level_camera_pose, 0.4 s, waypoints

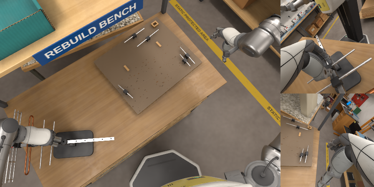R 351 822 473, 0 100 0, -23 0 97, 104, tips 9 -10 133, 25 112 135, 7 113 135, -11 113 131. L -386 939 72, 2 100 -2, -100 2 0, 12, tips 16 -35 134, 26 -64 135, 7 -63 135, -11 -47 60. Base. Camera 1098, 0 95 30, 100 0 0
R588706368500600500477500597104t500500500i500500500m500500500r500500500 L404735268502600498400502500012t500500500i500500500m500500500r500500500 B500500500

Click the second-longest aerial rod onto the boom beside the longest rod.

L404737268502600498400502500000t503475491i498510497m499512494r500501500
